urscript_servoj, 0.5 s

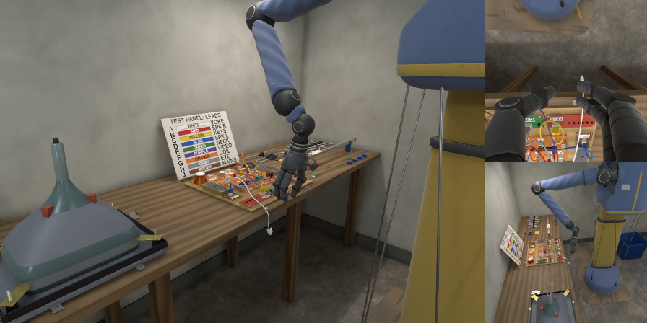R joints -5 83 -67 129 -25 -52 101, 185 -498 794, 4 -15 -99, 100 8 3, 38, tips 0 -31 177, 15 29 178, -15 29 178. Torso joints 922. Base. Camera 953 210 1232, -59 -75 -29, -79 61 0
servoj([-0.0861, 1.4572, -1.1631, 2.2526, -0.4445, -0.9139, 1.7572])
rq_move(192)
set_thumb([0.000, -0.031, 0.177])
set_index([0.015, 0.029, 0.178])
set_middle([-0.015, 0.029, 0.178])
set_torso([0.922])
set_base([0.000, 0.000, 0.0000])

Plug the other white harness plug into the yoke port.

servoj([-0.1032, 1.3275, -1.1939, 2.2207, -0.3646, -1.2445, 1.6842])
rq_move(193)
set_middle([-0.015, 0.028, 0.178])
set_base([0.000, 0.000, -0.0001])
